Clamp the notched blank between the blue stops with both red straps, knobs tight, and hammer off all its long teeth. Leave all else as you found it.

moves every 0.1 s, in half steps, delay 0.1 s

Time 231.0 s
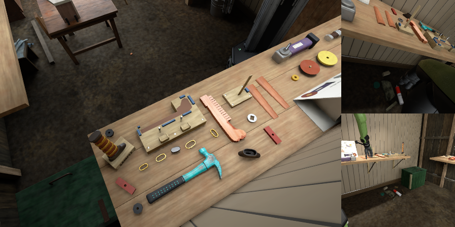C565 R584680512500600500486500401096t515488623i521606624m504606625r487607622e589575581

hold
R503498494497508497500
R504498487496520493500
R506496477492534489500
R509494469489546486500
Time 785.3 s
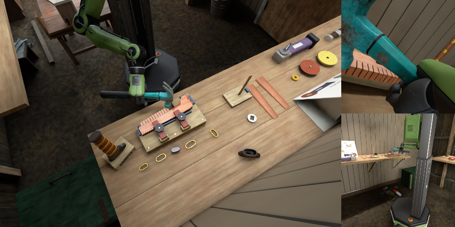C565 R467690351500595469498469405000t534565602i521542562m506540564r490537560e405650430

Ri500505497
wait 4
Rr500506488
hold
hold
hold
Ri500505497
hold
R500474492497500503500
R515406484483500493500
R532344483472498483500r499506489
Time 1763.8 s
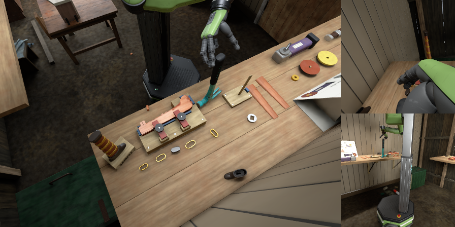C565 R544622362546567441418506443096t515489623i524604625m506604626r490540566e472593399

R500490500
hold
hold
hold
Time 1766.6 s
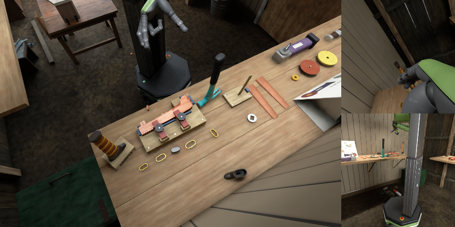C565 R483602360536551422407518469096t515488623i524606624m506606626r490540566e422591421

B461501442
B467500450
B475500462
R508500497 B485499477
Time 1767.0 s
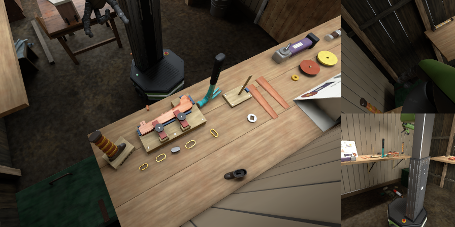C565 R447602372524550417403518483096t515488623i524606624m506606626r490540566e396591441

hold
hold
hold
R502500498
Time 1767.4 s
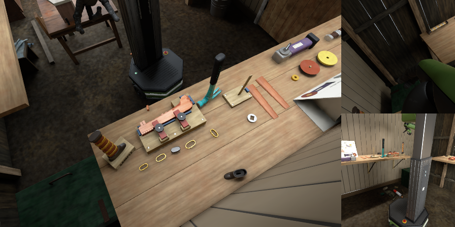C565 R445602372523551417403518484096t515488623i524606624m506606626r490540566e394591443

hold
hold
hold
hold
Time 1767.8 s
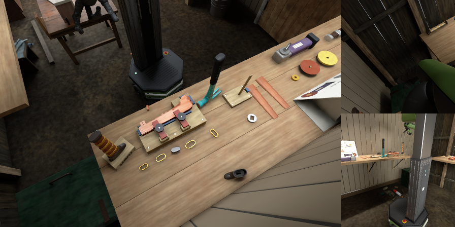C565 R444602373523551417403518485096t515488623i524606624m506606626r490540566e394591443

B500500500
Ri499500500m500499500
Ri497500500m499483499
Ri494500500m498452483
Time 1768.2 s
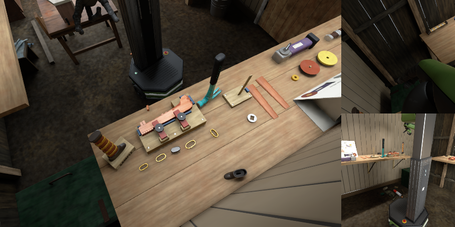C565 R444602373523551417403518485096t515487623i523606624m506601626r490540566e394591443

Ri493500500m500444459
Rm501462454
Rm502486469
Ri499500500
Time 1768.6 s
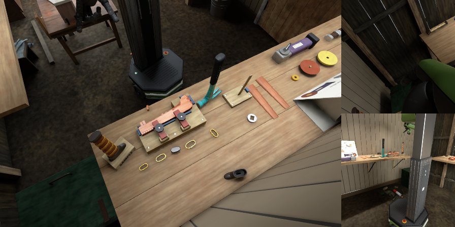C565 R444602373523551417403518485072t515488623i516605624m506544579r490540566e394591443

Rm500499496
Rm500500498
R512500497504492504500
R529502493507482509500
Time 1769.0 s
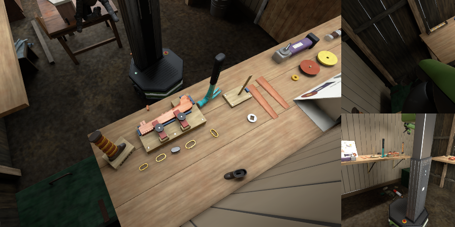C565 R445602372524552418403517483072t515488623i515605624m506543574r490540566e394592443

R552502487513468515500
R572504483516456522500
R584504480517448528500
R588504481515446530500
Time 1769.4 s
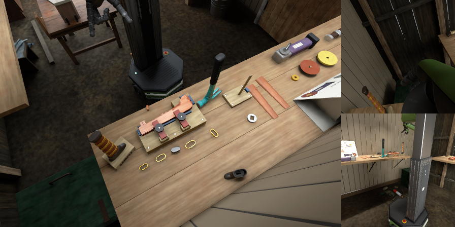C565 R459603370537564433410507457072t515488623i515606624m506543574r490540566e403599442

R592504481513446529500
R594508481511444531500
R596510482509444531500
R598512484509444533500
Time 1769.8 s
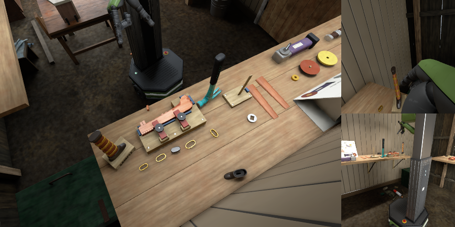C565 R476605367543577453430496429072t515488623i515606624m506543574r490540566e416607441

R600510486509446533500
R600510488507446533500
R598510488505446535500
R598512488505446535500
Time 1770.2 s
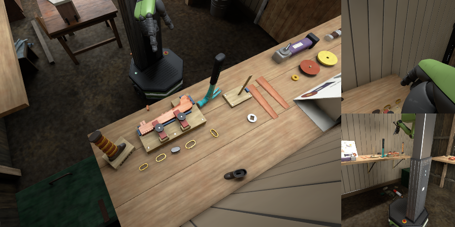C565 R499608364536590476469487406072t515488623i515606624m506543574r490540566e443611439

R598512488505446535500
R598512490505446533500
R597512492503444532500
R597510494503444532500
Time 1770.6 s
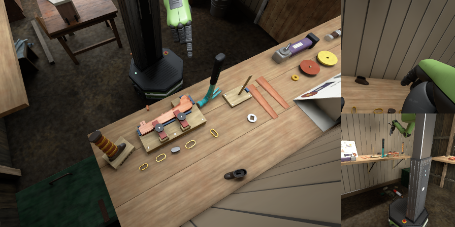C565 R516611362522597489505488401072t515488623i515606624m506543574r490540566e459608437

R597510496501444530500
R593508497501446530500
R578506500501452526500
R560504502500462520500
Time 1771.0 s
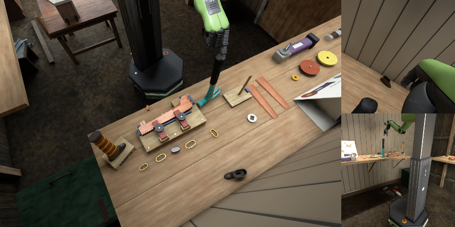C565 R536613361500600496549497413072t515488623i515606624m506543574r490540566e481596435

R536504504501476512500
R514500503
hold
R500500502
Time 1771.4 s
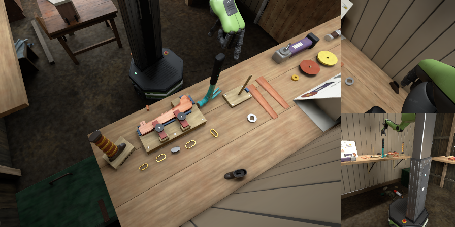C565 R541613362495600497558500418072t515488623i515606624m506543574r490540566e485592434

Rt500501500i500499500
R502512500t500509502i500491502
R504526500500498500500t500512501i500489501
R506540503t500515501i500485501
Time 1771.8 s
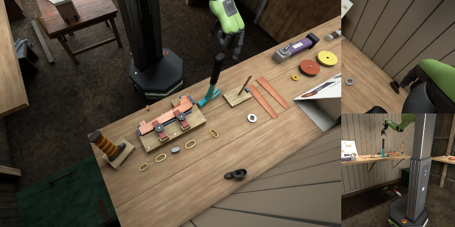C565 R541615362495600497558500418064t515493624i516600625m506543574r490540566e485593435

R506544503500498500500t500511500i500488500
R504542502500498500500t500503500i500496500
R502536500t500513500i500487500m500500498r500500498
R502530500t500504500i500496500m500500499r500500499
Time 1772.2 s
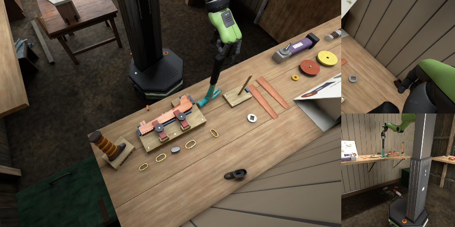C565 R542624362495600496559500419042t515507625i515585626m506543574r490540566e484596437

R502528500t501514499i501486499m500500498r500500498
R502528502t500497500i500505500m500500501r500500501
R500528502i499507500
R500518500
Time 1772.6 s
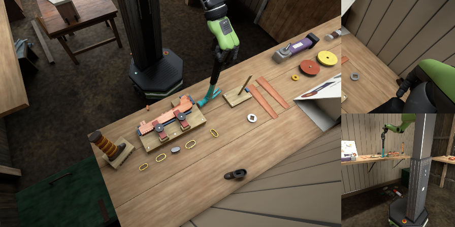C565 R542630363495600497559500420034t515513625i516580626m506543573r490540565e484597437

R500506500
R500500500
Rt500505500i500495500
hold
Ri500495500
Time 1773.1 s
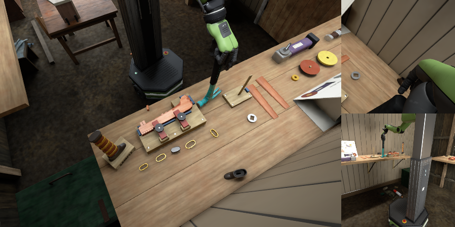C565 R542631363495600496559500420037t515511625i515583625m506543574r490540566e484598438

Rt500503500i500495500
Rt500503500i500495500
Rt500503500i500495500
Rt500504500i500495500
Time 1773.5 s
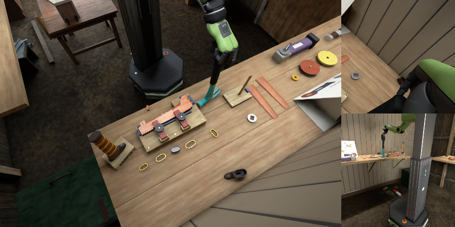C565 R542631362495600496559500420030t515515625i515577626m506543574r490540566e484598438

Rt500504500i500494500
Rt500505500i500494500
Rt500505500i500494500
Rt500505500i500494500
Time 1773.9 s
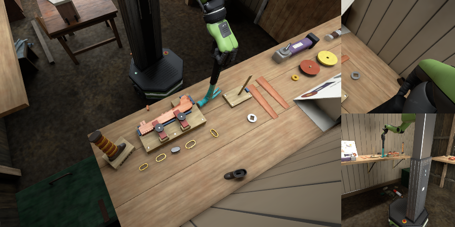C565 R542631362495600496559500420022t515520625i515571626m506543574r490540566e484598438

Rt500506500i500494500
Rt500506500i500494500
Rt500506500i501494500
Rt500507498i501492498
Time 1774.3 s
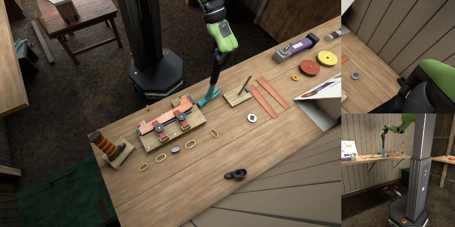C565 R542631362495600496559500420013t515526625i515564626m506543574r490540566e484598438

Rt501518495i503482494m500500497r500500498
Rt503527490i505473488r500500497
Rt503529489i505473488m500500497r500500497
Rt503531489i506471488m500500497r500500497
Rm500500497r500500497
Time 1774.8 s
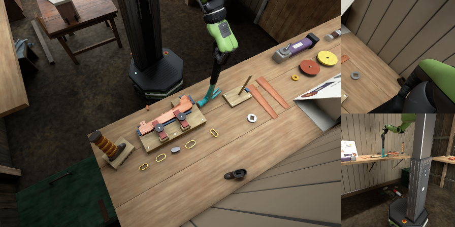C565 R542631362495600496559500420011t515527625i515562626m506544570r490540562e484598438

Rm500500497r500500497
Rt503530489i506471487m500500497r500501497
hold
Rm500500497r500501497
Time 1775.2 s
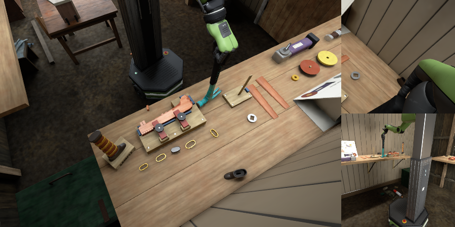C565 R542631362495600496559500420011t515527625i515562626m507544567r490541559e484598438

hold
R502498502m500500497r500501498
R504494502
R508488505500500498500
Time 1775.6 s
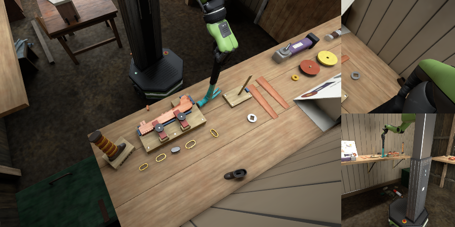C565 R542631363495600497559500420011t515527625i515562626m507544564r490542556e484598438

R510482505
R510478505
R510474505500498498500
R509474507
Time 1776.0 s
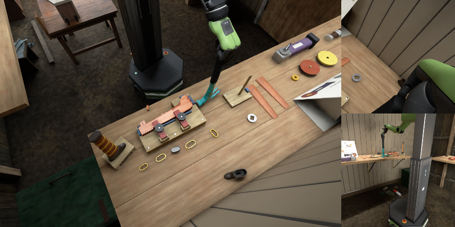C565 R544629363496600497560500420011t515527625i515562626m507544563r490542556e485597438

hold
R502490502
hold
hold
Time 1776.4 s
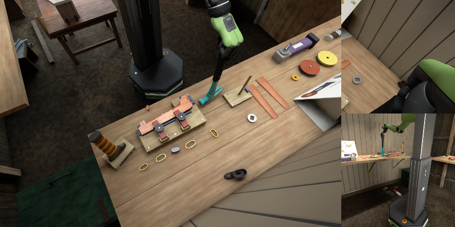C565 R545627364496600497560500420011t515527625i515562626m507544563r490542556e485596438

hold
hold
R498494504
R498492504
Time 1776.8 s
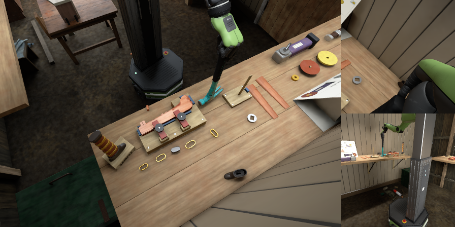C565 R545627364496600497560500420011t515527625i515562626m507544563r490542556e485596438

hold
hold
hold
R502478504
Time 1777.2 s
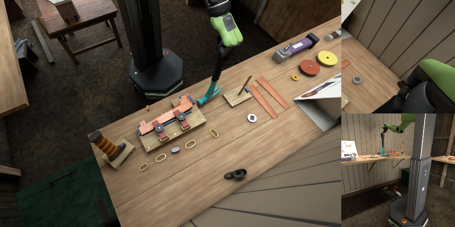C565 R545627364496600497560500420011t515527625i515562626m507544563r490542556e485596438

R505462507
R507450509500500498500
R505448511
R505446511502500498500
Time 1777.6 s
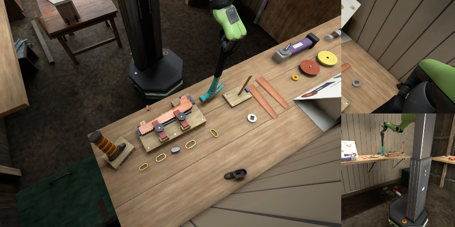C565 R546619365497600497560499420011t515527625i515562626m507544563r490542556e487594437

R503448510
R497450512
R485454513500498502500
R468464515498498504500
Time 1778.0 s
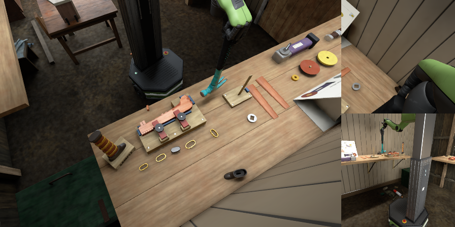C565 R545609367497600498560500420011t515527625i515562626m507544563r490542556e488592436

R452476515495498506500
R444486512493498507500
R443490506493498509500
R442492500493500511500
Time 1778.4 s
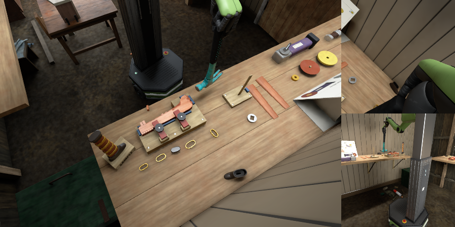C565 R536607369493600494561499421011t515527625i515562626m507544563r490542556e484596437

R440494496493500511500
R441496492493500511500
R441498488491500511500
R443498486491500511500
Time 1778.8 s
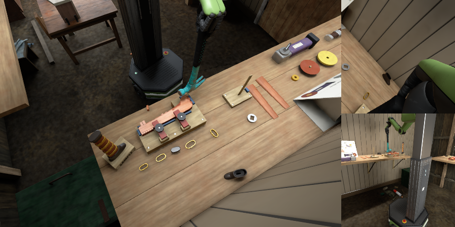C565 R522607367484598487561500421011t515527625i515562626m507544563r490542556e475601435

R447500483493500511500
R452500479493500511500
R454502475491500511500
R456502475491500511500
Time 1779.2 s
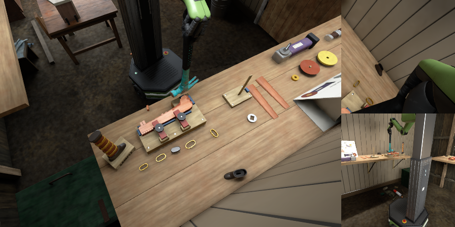C565 R513607363478596483561500421011t516527625i515562626m507544563r490542556e469602434

R456504475491500511500
R458506476493500509500
R462510478493500509500
R468510481493500507500
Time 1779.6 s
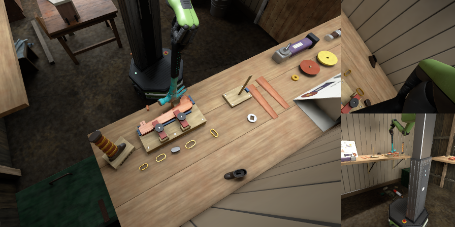C565 R503610356470593477562500421011t516527625i515562626m507544563r490542556e462603432

R473512485495500506500
R477512486495500506500
R477512486495500506500
R477514486495500506500
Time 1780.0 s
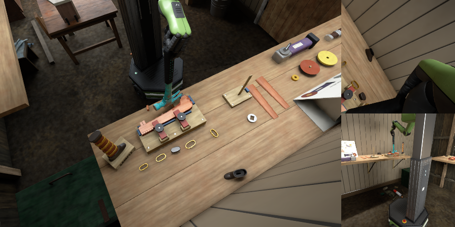C565 R498613352467591474562500421011t516527625i515562626m507544563r490542556e458604432

R477514488495500506500
R477512488495500506500
R479508488496500504500
R489504493
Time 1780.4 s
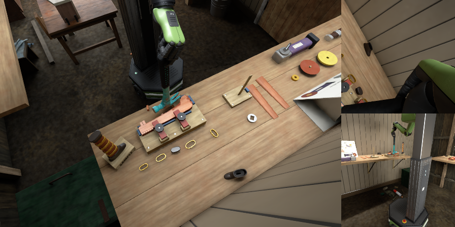C565 R494617349464589472562500421011t516527625i515562626m507544563r490542556e455604432

hold
hold
hold
R490470497498500504500
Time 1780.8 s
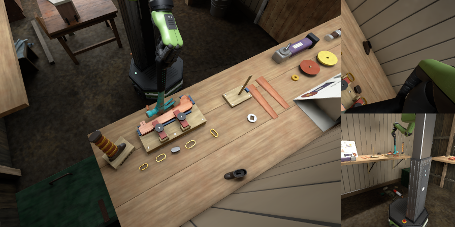C565 R493618349464589472562500421011t516527625i515562626m507544563r490542556e454604432

R498448504498500502500
R587444569514500479500
R662462629530500463500t500530489m500501500r500501500
R587488571516500482500
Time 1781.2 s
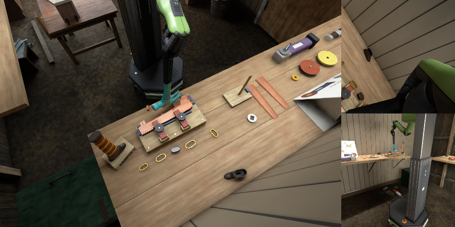C565 R504611357472593477562499421011t516527625i515562626m507544563r490543556e459603432

R446518460488502515500
R325552366470502539500
R276564328465500545500
R315542360472500535500
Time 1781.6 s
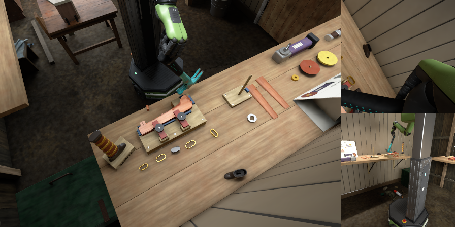C565 R483618341457584467561500421012t515527625i515562626m507545563r490543556e449602430

R393512423482500522500
R470494479491500509500
R513486513498500502500
R540488538505500494500
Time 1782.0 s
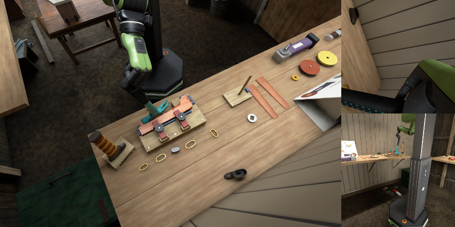C565 R471620331451578461561500421012t516527625i515562626m507545563r490543556e443600428

R555490548509500489500
R569492557512500485500
R578488560512500483500
R576488560512500485500
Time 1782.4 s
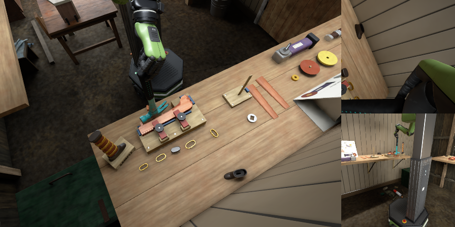C565 R484619342458585467561500421012t515527625i515562626m507545563r490543556e449603431

R565488551509500487500
R539492532507500493500
hold
hold
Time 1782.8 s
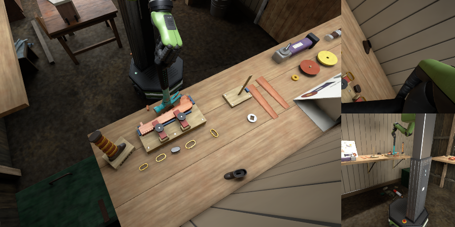C565 R493618349463589471562500421012t515527625i515562626m507545563r490543556e454605433

hold
hold
hold
R511432511500500498500
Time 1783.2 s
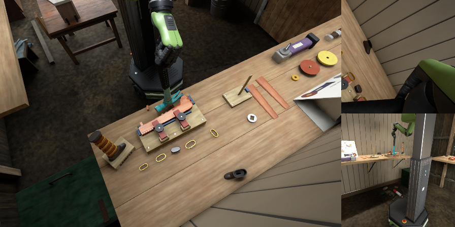C565 R493618349464589471562500421012t515527625i515562626m507545563r490543556e454605433

R529382527505500494500
R581402569512500481500
R611478594521500474500
R531542527507500495500t505530489
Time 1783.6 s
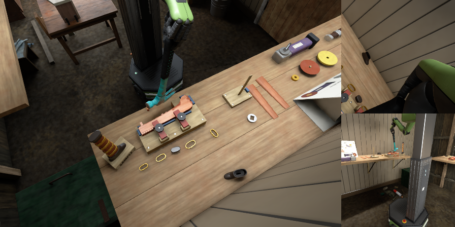C565 R507604360474594479561499421011t513527625i515562626m507545563r490543556e465601432

R411570429484500522500
R308578348470502541500
R273560324465500543500
R332528376475500532500
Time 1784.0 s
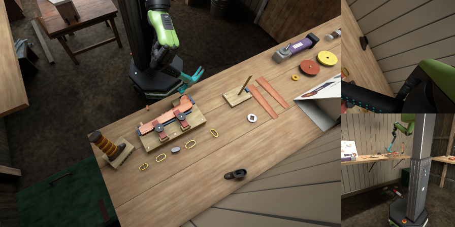C565 R477618336454581465561500421012t517527625i515562626m507545563r490543556e446601429

R426504452t500530489
R496488500
R520486520498500500500
R537490534503500494500
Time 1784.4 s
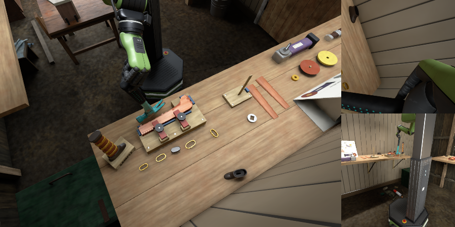C565 R469619330449577461561501421011t516527625i515562626m507545563r490543556e442599427

R550492543507500489500
R567490553510500485500
R576488560512500485500
R574488560511500487500
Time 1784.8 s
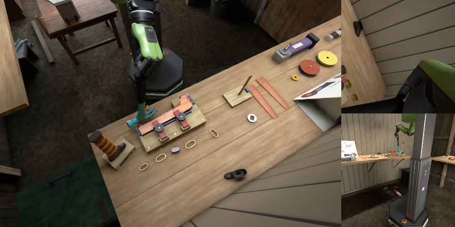C565 R482618341457584466561500421012t516527625i515562626m507545563r490543556e448603430

R561488548509500489500
R535492528505500492500
hold
Rt500530489
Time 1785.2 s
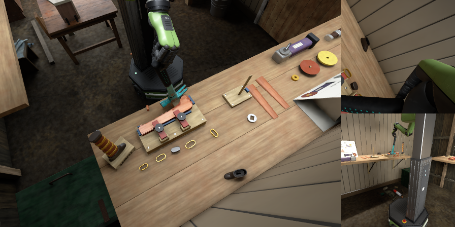C565 R491618347462587469562500421012t517527625i515562626m507545563r490543556e452604432

hold
R502496502500502500500
hold
R503484506
